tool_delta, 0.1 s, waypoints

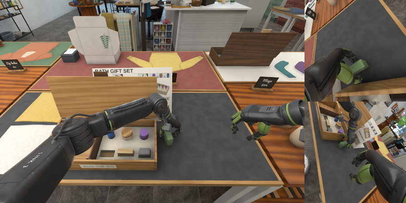R 308 406 275, -1 100 1, -70 -1 71, 30, tips 15 24 124, 24 70 126, 6 69 125, -10 40 66, -21 39 59. L 77 588 391, -22 97 -6, -95 -22 -23, 52, tips 15 -13 124, 24 -80 125, 6 -81 125, -10 -40 66, -22 -39 59. Base. Head 0 43. Camera 638, 0 68 73, 100 0 0

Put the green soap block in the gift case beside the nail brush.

R500500500501501499501t500499500i500500500m500500500r500500500l500501499 L500499503501500499501t500500500i500500500m500500500r500500499l500500499 B500499500
